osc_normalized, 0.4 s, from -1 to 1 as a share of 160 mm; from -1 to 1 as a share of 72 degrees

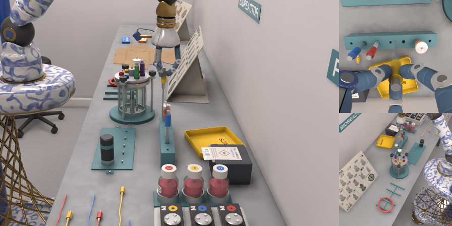R 587 -93 271, -1 0 -100, 41 91 0, 12, tips 0 -14 146, 12 7 146, -12 7 146. Base. Camera 702 -1297 668, -7 91 -41, 100 9 3

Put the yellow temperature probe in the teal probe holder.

[0.082, -0.065, -0.173, -0.001, 0.002, 0.014, 1.00, 0.000, 0.000, 0.000, 0.000, 0.000, 0.000, 0.000, 0.000, 0.000, 0.000, 0.000, 0.000]
